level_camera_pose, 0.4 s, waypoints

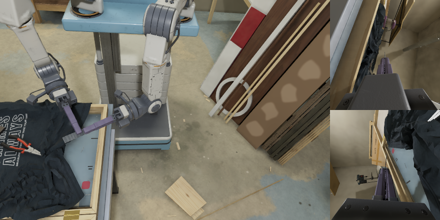R -215 611 394, 55 34 -76, -20 94 28, 0. L -189 614 401, -82 0 -57, 20 -94 -28, 1. Camera 702, 8 77 63, 99 -10 0
R446653348555534424480594528000 L453654350418500443520406472001

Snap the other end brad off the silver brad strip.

R446653348554534423480594528000 L454654351418500443520406472003
